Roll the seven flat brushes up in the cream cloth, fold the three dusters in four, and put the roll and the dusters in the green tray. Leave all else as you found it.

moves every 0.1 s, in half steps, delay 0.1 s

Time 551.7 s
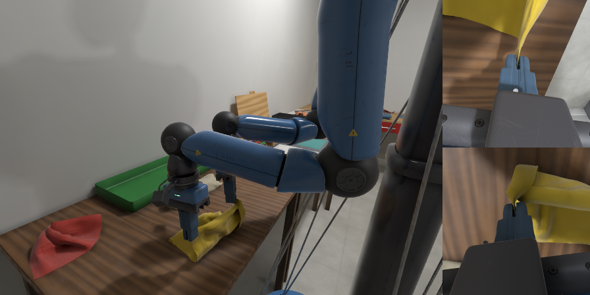C518 R508593402513599491467496406003e577535431 L483592361513599492583485447002e551535340

R466526521499508496500 L467526522498500497500
R464524522499508496500 L464524522498500497500
R464524522499506496500 L464522522498500497500
R467522522499506496500 L464522522498500497500
R467522522499508496500 L467522522498500497500
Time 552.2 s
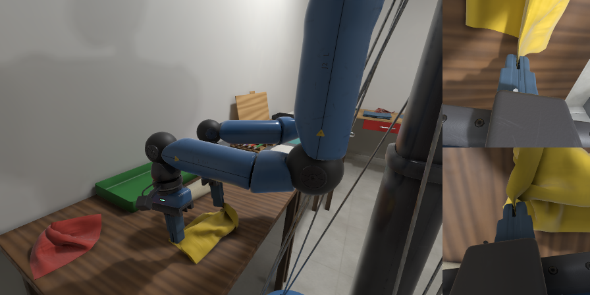C518 R500599408517598489461497408003e569533430 L474599367516598489583481447002e541536344

R466522521498506497500 L468522521498500497500
R466520521498506497500 L467522520498500497500
R470518520499506496500 L467518520499500496500
R472516519500506497500 L470516520499500496500
R472514516499504498500 L473514518498500497500
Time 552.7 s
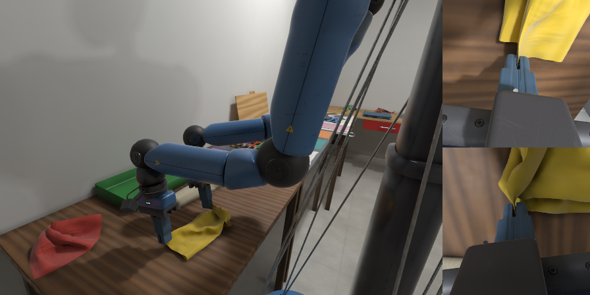C518 R491605414520597487455497410003e557528431 L465605372519597487582477448002e528536349

R475512516499504498500 L475512516
R478510514 L480510513499500498500
R483506510500502497500 L484506509
R492502506 L492502506
hold
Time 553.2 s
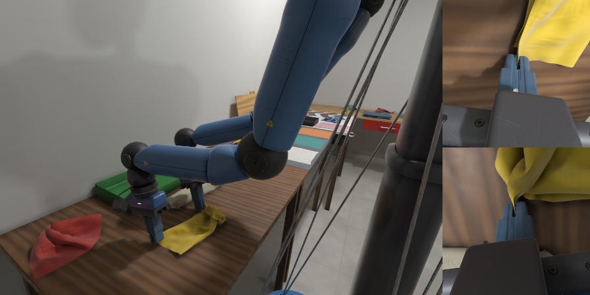C518 R485608417522596486453498412003e547523432 L459608376521597486582475448002e519535353

hold
hold
hold
R500500500501500502510
R500500500501500502513
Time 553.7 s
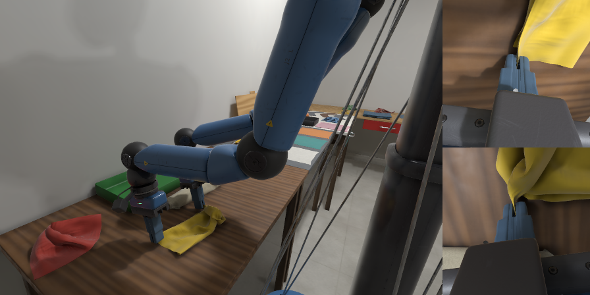C518 R485608418522597486453498412003e547523432 L460608376521597486582475448002e519535353

R501500502501500502500
R504498505501500502509
R506496508502502503500
R508496511504504505500
R510496517504504505500
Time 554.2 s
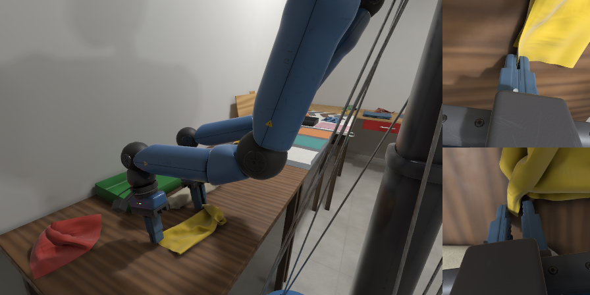C518 R486607419520597488452498412017e549524432 L459608376521597486582475448002e519535353

R512494519504504505503
R513492520504504505500
R514492519504506505503
R514486519505514504500
R514480519507520502504
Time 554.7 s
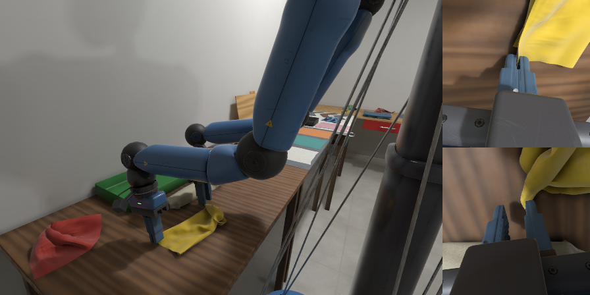C518 R489605424514598490448499415023e557529434 L459608376521597486582475448002e519535353

R514476519507524502500
R515472516505526504503
R511476512505526504500
R509482508507526502500
R506490505506530501500
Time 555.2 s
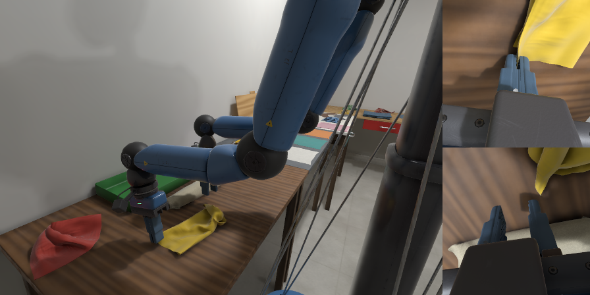C518 R493598429509599494427502431030e567532435 L460608376521597486582475448002e519535353

R504496502504532502500
R503498500503534500500
R503498500503534500503
R503498500503536500500
R504498499503536500504
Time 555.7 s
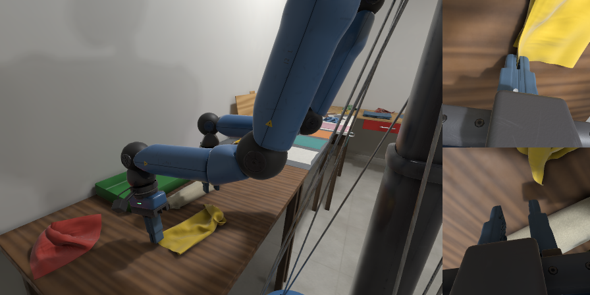C518 R494598429506600494409503459030e570533435 L459608376521597486582475448002e519535353

R504498499504538502500
R502498499504538502500
R502498499503538500500
R503498500503536500500
R503498500503536500500
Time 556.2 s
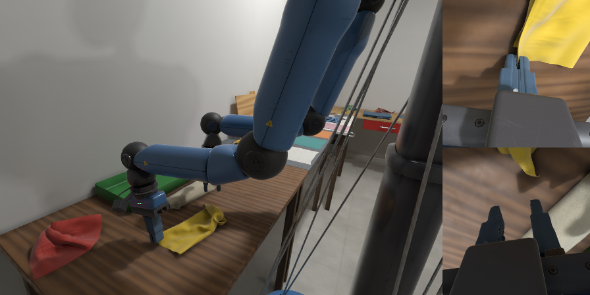C518 R494597429503600496400503491034e572534435 L460608376521597486582475448002e519535353

R503498500504536502503
R503498500504536502500
R503500498501534502504
R502500499501532502500
R501500502503530500500
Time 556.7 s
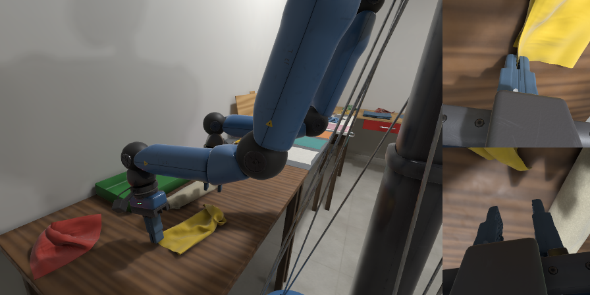C518 R495597429501600498403501524038e574534435 L460608376521597486582475448002e519535353

R501498502503528500500
R502498499503526500500
R502500499503524500500
R500500500501522502503
R500500500
